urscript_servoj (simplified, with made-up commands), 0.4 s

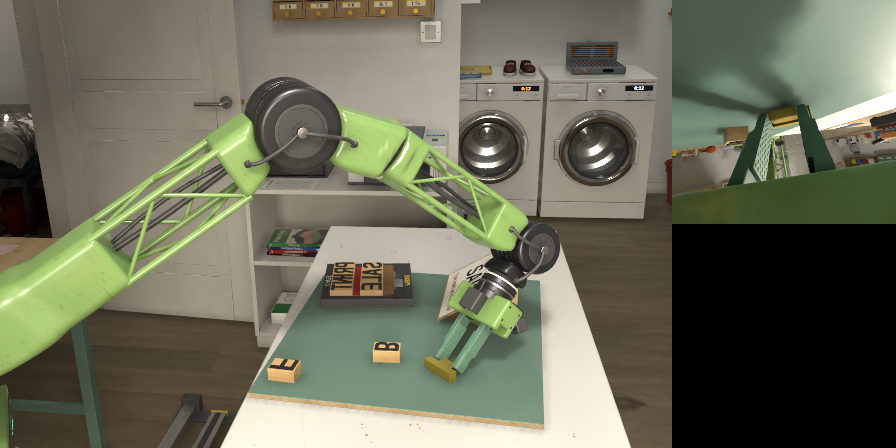R joints 7 54 73 -12 96 -14, 865 -154 19, -69 -13 -71, 18 -98 0, 31. Torso joints 551. Base. Camera 284 -1084 651, 37 87 -33, 92 -40 -3
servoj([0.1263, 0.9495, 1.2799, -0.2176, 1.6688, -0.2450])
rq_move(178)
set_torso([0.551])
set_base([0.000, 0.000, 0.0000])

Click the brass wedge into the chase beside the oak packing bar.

servoj([0.1261, 0.9319, 1.2740, -0.2151, 1.6849, -0.2569])
rq_move(255)
set_base([0.000, 0.000, 0.0001])
